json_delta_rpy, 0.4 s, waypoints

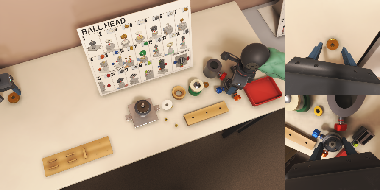R 596 -360 47, -3 4 -100, 77 -64 -5, 61. L 785 518 48, 0 0 -100, -8 100 0, 63. Camera 295 99 950, 36 -10 -93, -26 -97 0

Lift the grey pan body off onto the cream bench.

{"right": {"position": {"x": 0.9, "y": -0.9, "z": -24.0}, "rotation": {"roll": -0.1, "pitch": -0.1, "yaw": 0.0}, "grip": 0.50}, "left": {"position": {"x": 0.6, "y": -0.3, "z": -0.7}}}
